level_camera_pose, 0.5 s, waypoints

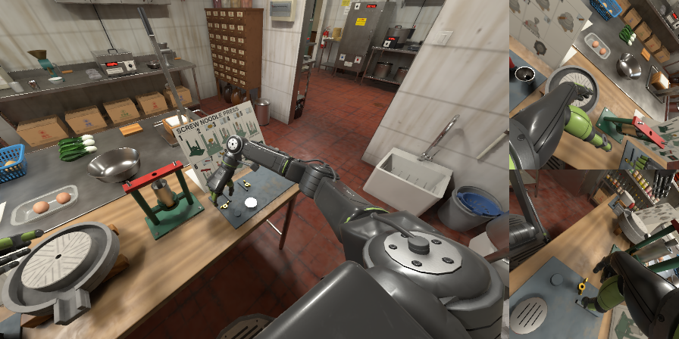R -121 548 423, -1 100 1, -69 0 -72, 37, tips 15 11 124, 15 82 126, 6 43 74, -10 40 66, -21 39 59. L -454 336 161, 42 46 78, 84 -51 -15, 96, tips 15 12 123, 21 -106 124, 4 -106 125, -13 -107 122, -28 -104 102. Base. Camera 606, 0 68 73, 100 0 0
R470637356499600501431500428037t500500500i500500500m500500500r500500500l500500500 L386584290542546578584449485096t500500500i500500500m500500500r500500500l500500500 B500500500

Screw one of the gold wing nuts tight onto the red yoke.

R470645355500600500431500428037r500500499
